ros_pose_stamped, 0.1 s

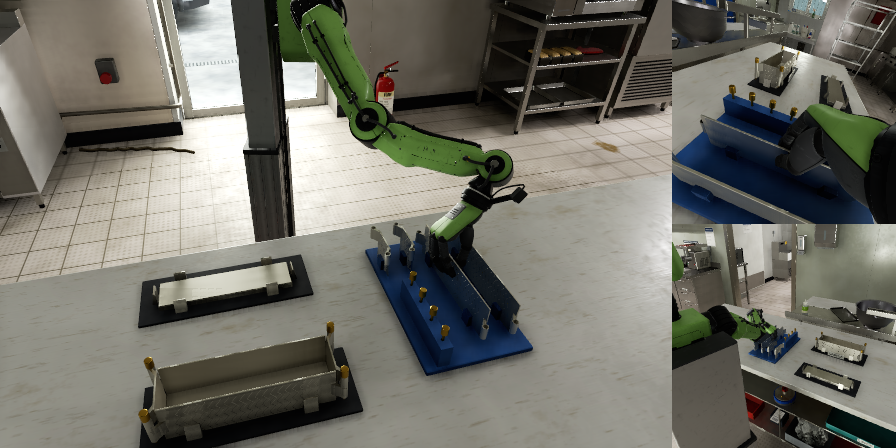R 381 -668 76, 11 -32 -94, -95 -30 -1, 0, tips 15 40 124, 22 53 125, 4 53 125, -12 53 122. Base. Camera 161 -1375 712, -3 80 -60, 100 4 0
pose: {position: {x: 0.3807, y: -0.6678, z: 0.0758}, orientation: {x: 0.794, y: -0.584, z: 0.138, w: 0.097}}
gripper: {position: 0.0000}
thumb: {thumb_x: 0.0150, thumb_y: 0.0401, thumb_z: 0.1239}
index: {index_x: 0.0217, index_y: 0.0528, index_z: 0.1252}
middle: {middle_x: 0.0041, middle_y: 0.0535, middle_z: 0.1253}
ring: {ring_x: -0.0124, ring_y: 0.0533, ring_z: 0.1221}
base: {forward: 0.0000, left: 0.0000, turn_left: 0.000}

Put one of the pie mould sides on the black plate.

pose: {position: {x: 0.3807, y: -0.6671, z: 0.0846}, orientation: {x: 0.793, y: -0.585, z: 0.138, w: 0.098}}
thumb: {thumb_x: 0.0169, thumb_y: 0.0591, thumb_z: 0.1161}
index: {index_x: 0.0203, index_y: 0.0425, index_z: 0.1208}
middle: {middle_x: 0.0039, middle_y: 0.0484, middle_z: 0.1224}
ring: {ring_x: -0.0123, ring_y: 0.0497, ring_z: 0.1205}
